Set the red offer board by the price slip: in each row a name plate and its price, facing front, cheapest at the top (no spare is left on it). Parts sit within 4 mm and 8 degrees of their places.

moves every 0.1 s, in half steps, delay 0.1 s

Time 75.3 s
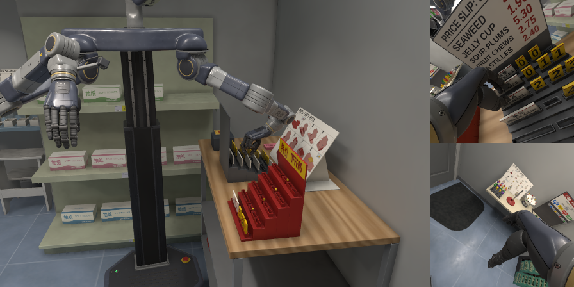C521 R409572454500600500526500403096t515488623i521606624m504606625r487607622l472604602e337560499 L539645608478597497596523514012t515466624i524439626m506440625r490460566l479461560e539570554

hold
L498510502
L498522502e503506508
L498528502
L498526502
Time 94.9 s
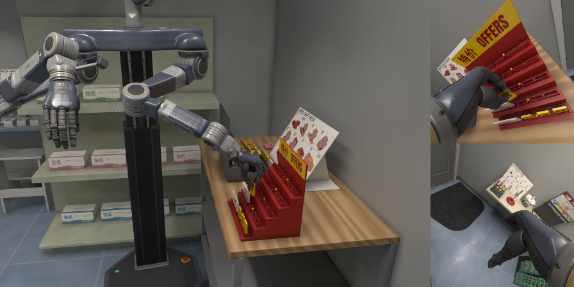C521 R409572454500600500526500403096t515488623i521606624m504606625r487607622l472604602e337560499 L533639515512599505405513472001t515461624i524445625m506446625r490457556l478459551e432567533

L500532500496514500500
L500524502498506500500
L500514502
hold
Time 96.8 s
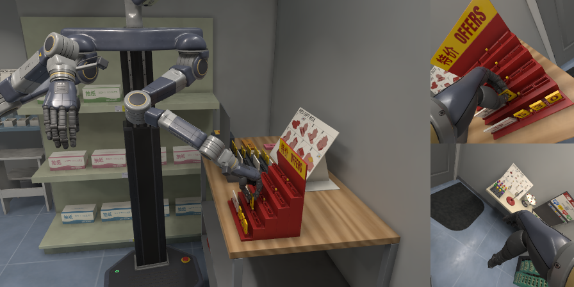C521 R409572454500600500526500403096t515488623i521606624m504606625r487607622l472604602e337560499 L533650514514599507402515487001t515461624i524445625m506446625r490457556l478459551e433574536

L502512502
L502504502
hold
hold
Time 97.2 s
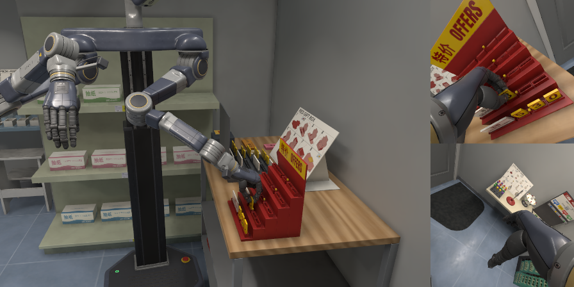C521 R409572454500600500526500403096t515488623i521606624m504606625r487607622l472604602e337560499 L533653514514599507402515487001t515461624i524445625m506446625r490457556l478459551e433576536

Lt500495499i499502500m500503499
L500498502t499500500i500501500m500501500
L498498502t500501500i500499500m500498500
L498498502t500502500i500497500m500497500
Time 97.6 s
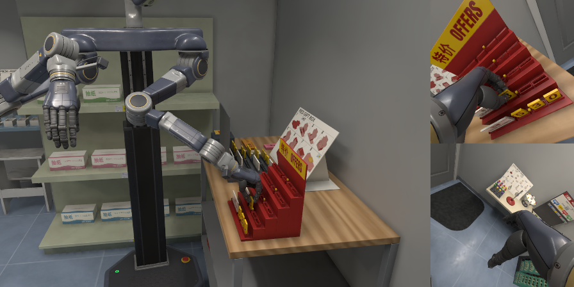C521 R409572454500600500526500403096t515488623i521606624m504606625r487607622l472604602e337560499 L533652514514599507402515487003t515463624i524445625m506445625r490457556l478459551e433576536

L500496504t500503500i500496500m500496500
L502492504
L501480506500496500500i500498500m500497500r500501502l500501501
L501466510498492500500r500502506l501502505
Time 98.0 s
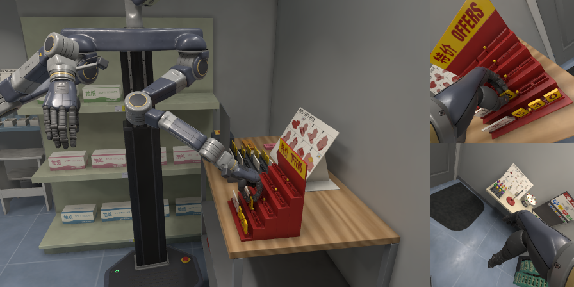C521 R409572454500600500526500403096t515488623i521606624m504606625r487607622l472604602e337560499 L533651514514599507402515487010t515466624i524441625m506441625r490457556l478459551e433575536

L502458522498482500500i500499500r500502504l500501504
L505456534498470500500t500501500i500499500r500502506l500500504e501476488
L508454545496458500500r500501505l501501504e506476483
L509454555496450500500l501501504e512480481
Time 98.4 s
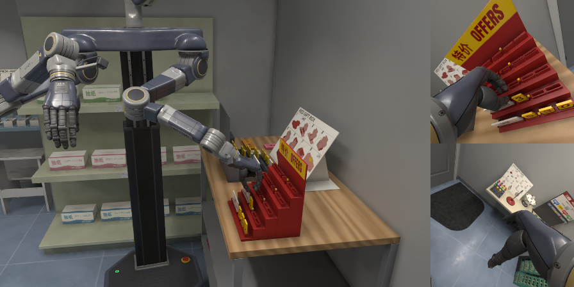C521 R409572454500600500526500403096t515488623i521606624m504606625r487607622l472604602e337560499 L533642519513599507406515470012t515466624i524440625m506440625r490460562l478460556e432571535

L512458563496448498500e518482478
L514464567496446498500r500500501
L515474573496444498500
L515484579496444500500e542496472
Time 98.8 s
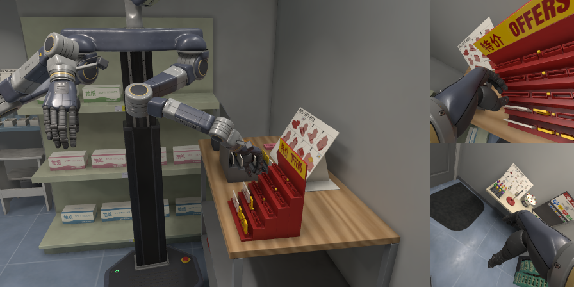C521 R409572454500600500526500403096t515488623i521606624m504606625r487607622l472604602e337560499 L536633535510599509429513430012t515467624i523440625m506440625r490460566l479461559e437566529

L518492585496446500500e549496469
L520500587496446498500e559498468
L520506589498446498500e569504469
L518510591498446500500e578506471
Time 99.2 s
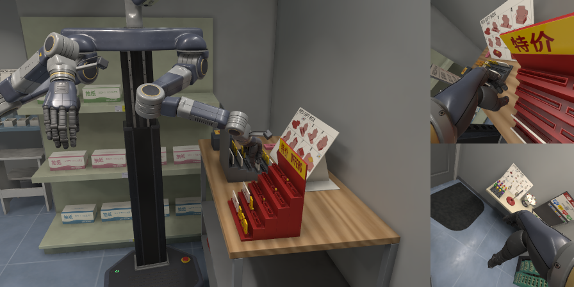C521 R409572454500600500526500403096t515488623i521606624m504606625r487607622l472604602e337560499 L540633553507599509464512408012t515467624i523440625m506439625r490460566l479461559e450566522

L518510591496446500500e584508474
L518508589496446498500e593512481
L520508587496446498500e599510487
L520508585498446498500e610508494
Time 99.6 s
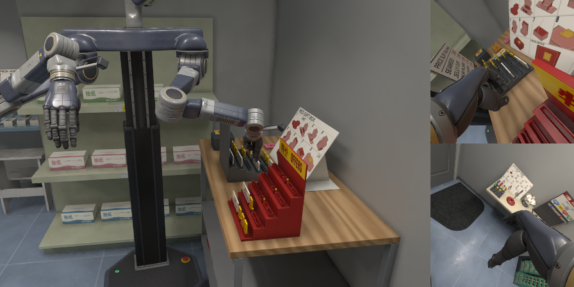C521 R409572454500600500526500403096t515488623i521606624m504606625r487607622l472604602e337560499 L543634570504600509499509400012t515467624i523440625m506440625r490460566l479461559e464567518

L520508581498446498500e613506502
L519506579498446500500e616506511
L521506574496446500500e619506523
L523510572498446500500e616506533
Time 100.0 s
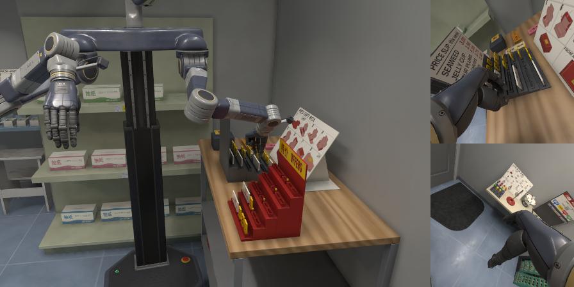C521 R409572454500600500526500403096t515488623i521606624m504606625r487607622l472604602e337560499 L548636587501600508539507408012t515467624i523440625m506439625r490460566l479461559e488569519

L525512570498446500500e615504544
L525512570498444500500e612504556
L524514568498444498500e607502566
L522518568498446498500e600500577
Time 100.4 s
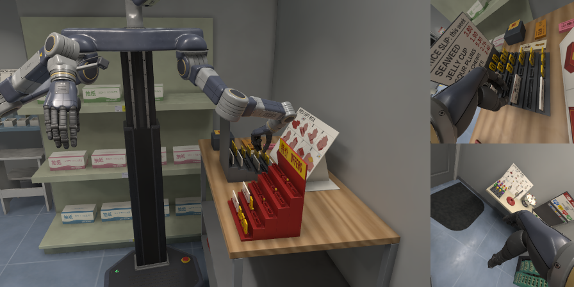C521 R409572454500600500526500403096t515488623i521606624m504606625r487607622l472604602e337560499 L553639602498600506574506433012t515467624i523440625m506439625r490460566l479461559e514570528

L524520566498446500500
L524522566498446500500
L524526568496446498500
L524526568496446496500e565498614
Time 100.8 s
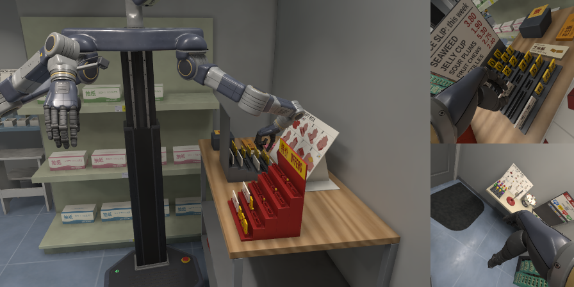C521 R409572454500600500526500403096t515488623i521606624m504606625r487607622l472604602e337560499 L559644616495600503595506468012t515467624i524440625m506439625r490460566l479461559e534570548

L522526564498450498500e551496614
L519526556498456498500e536500609
L514526547500464498500e521504592
L509524535500472498500
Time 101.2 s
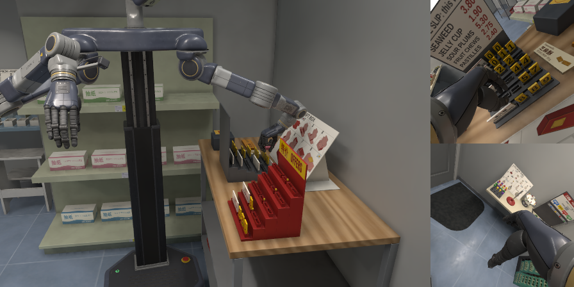C521 R409572454500600500526500403096t515488623i521606624m504606625r487607622l472604602e337560499 L564650629495600500600505504012t515467624i524440625m506439625r490460566l479461559e546571573

L504522520500484498500
L501520508500494498500
L500512502500498498500
L498504502
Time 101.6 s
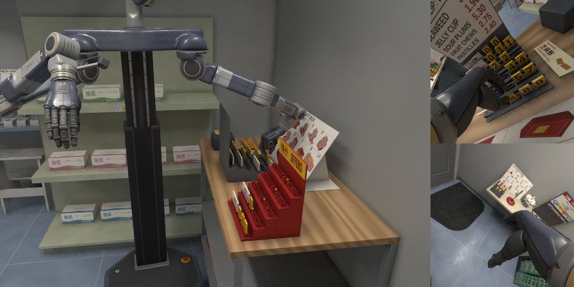C521 R409572454500600500526500403096t515488623i521606624m504606625r487607622l472604602e337560499 L565655632496600500599504514012t515467624i524440625m506439625r490460566l479461559e547572585

hold
L498500502
hold
hold
hold
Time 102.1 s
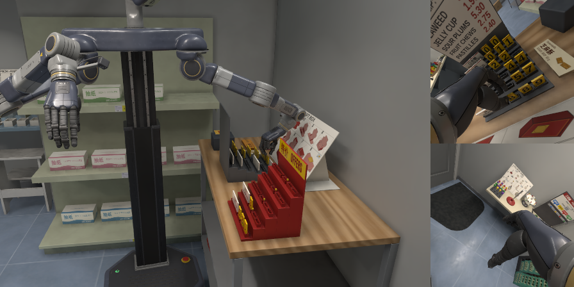C521 R409572454500600500526500403096t515488623i521606624m504606625r487607622l472604602e337560499 L565655633496600500599504515012t515467624i524440625m506439625r490460566l479461559e547573585

hold
L496498500
L494498499
hold
L498498500
hold
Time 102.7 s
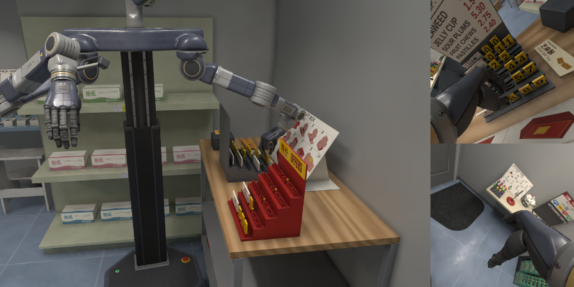C521 R409572454500600500526500403096t515488623i521606624m504606625r487607622l472604602e337560499 L565655632496600500599504514012t515467624i524440625m506439625r490460566l479461559e547573584

hold
L498510502
L500522502
L500528502
L498526502
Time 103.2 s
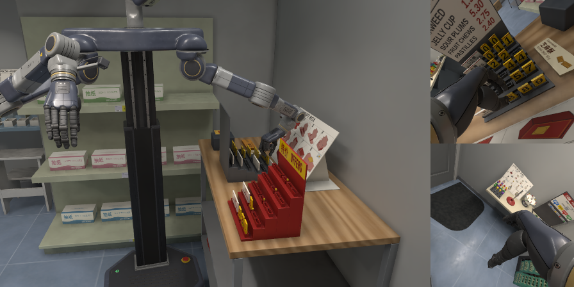C521 R409572454500600500526500403096t515488623i521606624m504606625r487607622l472604602e337560499 L565658632496600500599504514012t515467624i523440625m506439625r490460566l479461559e546575587

L498516502
L498504502
hold
hold
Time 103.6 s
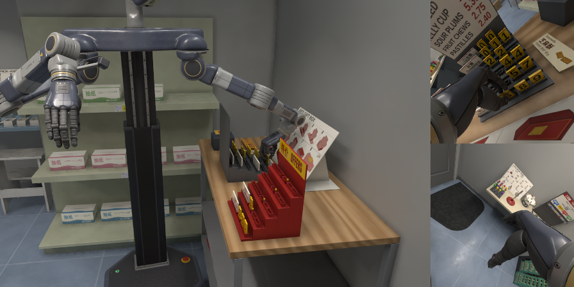C521 R409572454500600500526500403096t515488623i521606624m504606625r487607622l472604602e337560499 L565661632496600500599504515012t515467624i524440625m506439625r490460566l479461559e546576588

Lt500496500i500503500m500504500
Lt500495500i500504500m500505500
Lt500495500i500504500m500505500
Lt500495500i500504500m500505500
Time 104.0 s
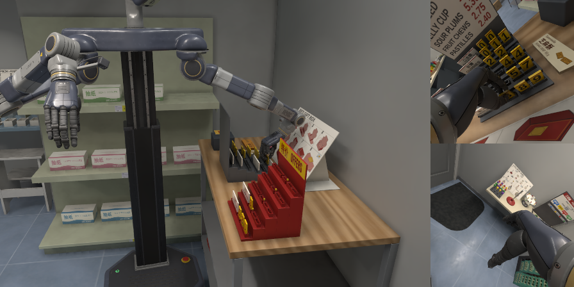C521 R409572454500600500526500403096t515488623i521606624m504606625r487607622l472604602e337560499 L565661632496600500599504514005t515463624i524443625m506443625r490460566l479461559e546576588

Lt500497500i500504500m500505500
Lt500499499i500502500m500501499
Lt501494498m500502498
Lt501489496i499502498m500503497r500500497l500499498
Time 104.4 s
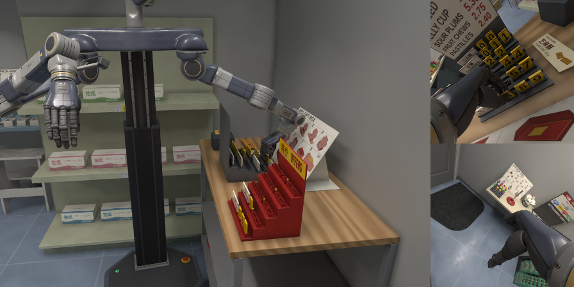C521 R409572454500600500526500403096t515488623i521606624m504606625r487607622l472604602e337560499 L565661632496600500599504514003t515463625i524445626m506446625r490460566l479461559e546576588

Lt502486496i499504498m500505498l501500497
Lt501488496i499505498r500500497l501500497
L498496500r500500497l501500498
L496480500500502498500m499506497l500500498
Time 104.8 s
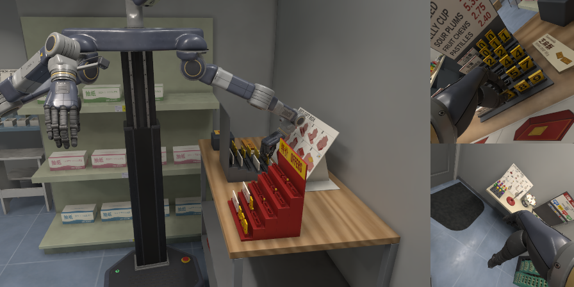C521 R409572454500600500526500403096t515488623i521606624m504606625r487607622l472604602e337560499 L565661632496600500599504514001t515460624i524445625m507445626r490460562l479461556e546576588

L494462499500508498500r500500497l500500498e509478465
L487450495502518500500
L479446490504530502500r500499497l500499498
L472442482506540501500
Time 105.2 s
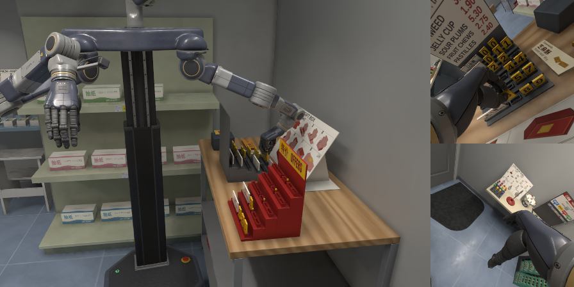C521 R409572454500600500526500403096t515488623i521606624m504606625r487607622l472604602e337560499 L563653632497600501600503505001t515461624i524445625m506445625r491460559l479461554e547573580

L470440475508548499500e467488383
L468446463508552499500r499499498l500499498e450490376
L465452451508554501500e432498378
L464460437506554501500e415500381
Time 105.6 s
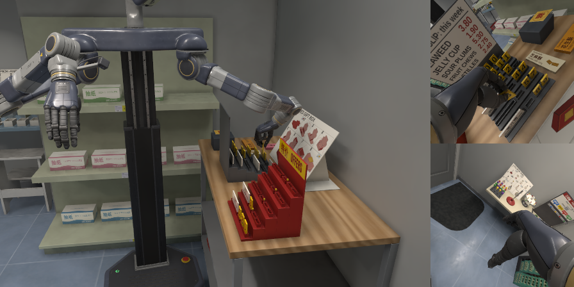C521 R409572454500600500526500403096t515488623i521606624m504606625r487607622l472604602e337560499 L557641625499600507595503468001t515461624i524445625m506445625r490459557l479459552e540570556

L465468425506554503500r500498499l500499500e399500389
L468476415506554503500e384500398
L469482406504554504500e371500412
L468486398504554504500e361498427
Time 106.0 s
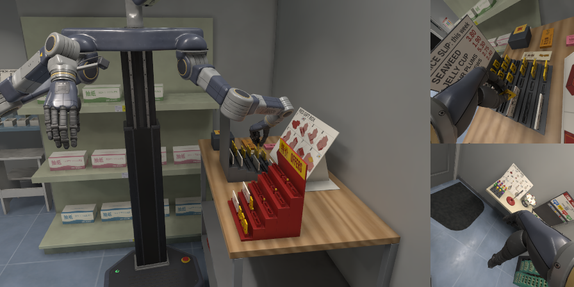C521 R409572454500600500526500403096t515488623i521606624m504606625r487607622l472604602e337560499 L550635607502599511574506433001t515461624i524445625m506445625r490457556l478458551e518570531

L468490394504554504500e356494443
L468492394504554504500e354494461
L468492396504554504500e355494479
L468492398504554504500e363492495
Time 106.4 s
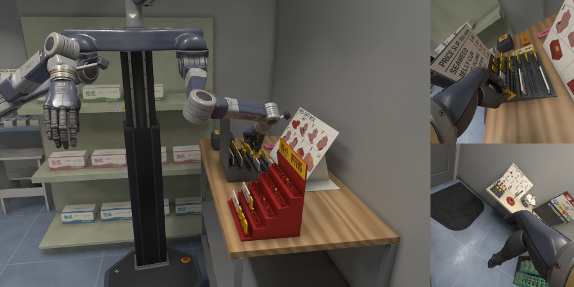C521 R409572454500600500526500403096t515488623i521606624m504606625r487607622l472604602e337560499 L544633584505599514540511409001t515461624i524445625m506445625r490457556l478458551e487569519

L470492398504556502500e372488508
L474494398504556502500e387488516
L477494400504554502500e402492523
L481494399504554502500e416496528
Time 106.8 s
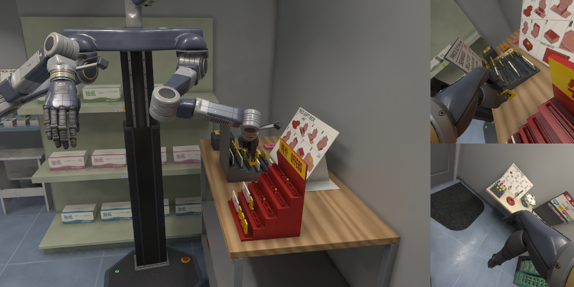C521 R409572454500600500526500403096t515488623i521606624m504606625r487607622l472604602e337560499 L537631559510598515495515401001t515461624i524445625m506445625r490457556l478458551e453567521

L484494397502554504500e432498528
L490494396502554504500e448498525
L496496396502556504500e462496520
L500496396502556504500e471496515
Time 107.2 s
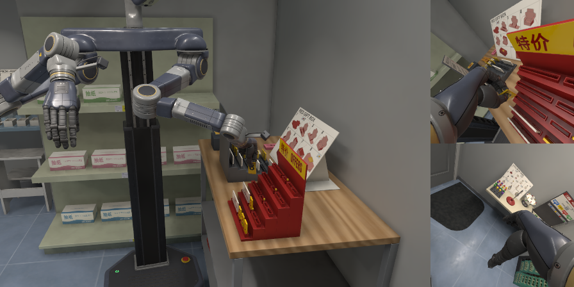C521 R409572454500600500526500403096t515488623i521606624m504606625r487607622l472604602e337560499 L535630536514598512454517413001t515461624i524445625m506445625r490457556l478458551e441566527

L505498397502554504500e483498510
L507504405502554504500e489502507
L506512413500554504500e494504505
L505520427500554504500e493506507
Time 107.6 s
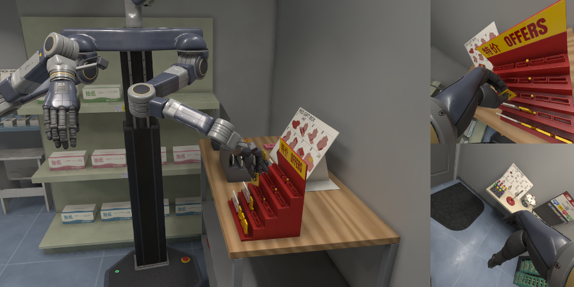C521 R409572454500600500526500403096t515488623i521606624m504606625r487607622l472604602e337560499 L535630516515598509426517435001t515461624i524445625m506445625r490457556l478458551e439566528

L503530442501554506500e495508507
L500540460501552506500e495508507
L500544474498546504500
L499542486498536504500
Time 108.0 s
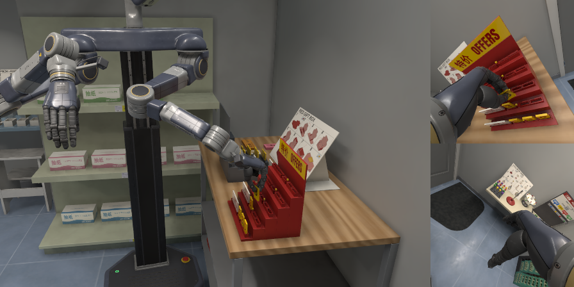C521 R409572454500600500526500403096t515488623i521606624m504606625r487607622l472604602e337560499 L535637504513599505406514469001t515461624i524445625m506445625r490457556l478458551e437567529

L497540494500526504500
L500532498500514502500
L500524500
L500514502498502500500
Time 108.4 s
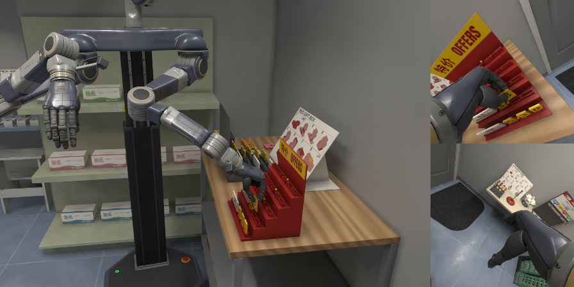C521 R409572454500600500526500403096t515488623i521606624m504606625r487607622l472604602e337560499 L535645502512599503402512485001t515461624i524445625m506445625r490457556l478458551e437570531

hold
hold
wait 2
L502500504
L504500504
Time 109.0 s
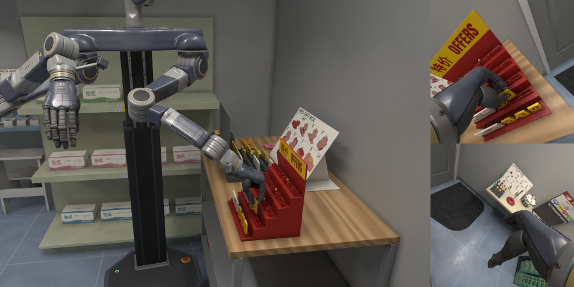C521 R409572454500600500526500403096t515488623i521606624m504606625r487607622l472604602e337560499 L535647502512599502402512486001t515461624i524445625m506445625r490457556l478458551e437571531

hold
L502500504
hold
hold
L500504504498502504500e509484487
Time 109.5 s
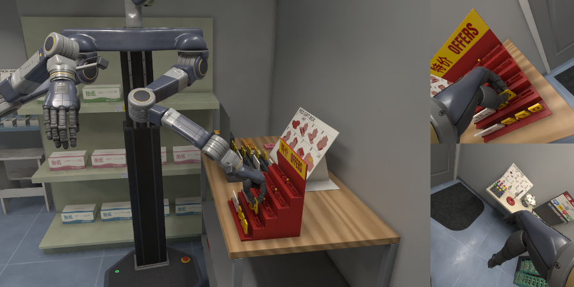C521 R409572454500600500526500403096t515488623i521606624m504606625r487607622l472604602e337560499 L535647502512599502402512485001t515461624i524445625m506445625r490457556l478458551e437571531

L500508504497506508500e512474481
L500512502
L500518502
L500520502
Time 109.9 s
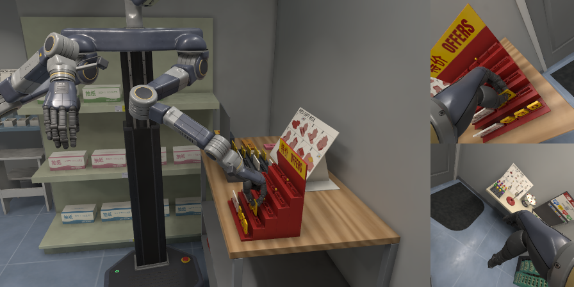C521 R409572454500600500526500403096t515488623i521606624m504606625r487607622l472604602e337560499 L535649502508600500401508488001t515461624i524445625m506445625r490457556l478458551e439568528

L500520504
L500512504
L500506502
L502502502500500502500t500490497i498506498
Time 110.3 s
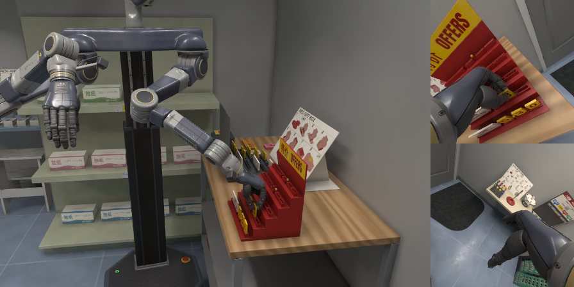C521 R409572454500600500526500403096t515488623i521606624m504606625r487607622l472604602e337560499 L535652502508600500401508488001t515460624i524445625m506445625r490457556l478458551e439571529

hold
hold
L500502504
Lt501492497i500504498m500504498
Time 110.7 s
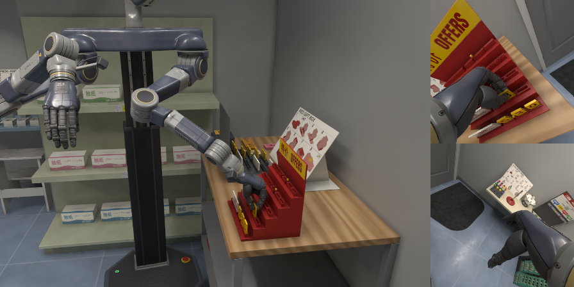C521 R409572454500600500526500403096t515488623i521606624m504606625r487607622l472604602e337560499 L535652502508600500401508488001t514461624i523445625m506445625r490457556l478458551e440571529

L500500504t500497499i500501499m500501499
Lt500501500i500499500m500499500
L500498504t500502500i499498500m500498500
Lt500503500i500497500m500497500
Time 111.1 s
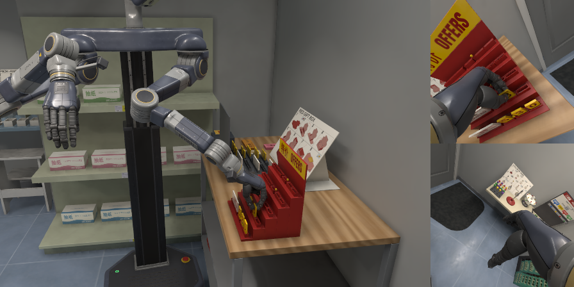C521 R409572454500600500526500403096t515488623i521606624m504606625r487607622l472604602e337560499 L535652502508600500401508488003t515462625i523444625m506444625r490457556l478458551e440571529

L500496502t500504500i500496500m500496500
L500494502t500504500i500497500r500501502l500501501
L499482506498498500500r500502504l501502502
L497468512498492502500l501502502
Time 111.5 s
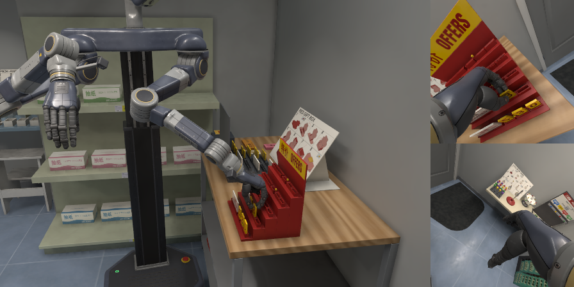C521 R409572454500600500526500403096t515488623i521606624m504606625r487607622l472604602e337560499 L535651502508600500401508488011t514466624i523440625m506440625r490457557l478459552e439570529

L497458528496482504500r500501504l500501504e493466493
L498454544495470507500i501500500r500501504l500501503e495460490
L498454560493460507500r500501505e497458490
L499452572491452509500l500500502e499460490
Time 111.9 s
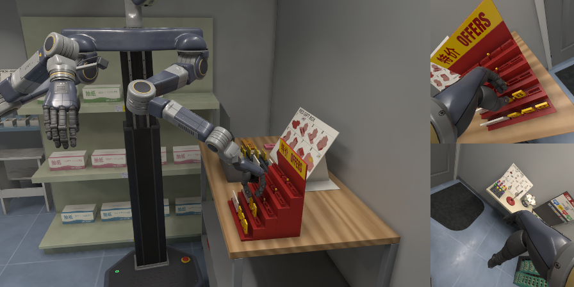C521 R409572454500600500526500403096t515488623i521606624m504606625r487607622l472604602e337560499 L534642509504600498404503471012t514467624i523440625m506440625r490459562l478461556e438563528

L497454577491448509500l501500502e503464490
L497456577493448507500r500500502e509468489
L499460576496448504500l500500502e511474489
L501462576496446502500l500500502e519476486
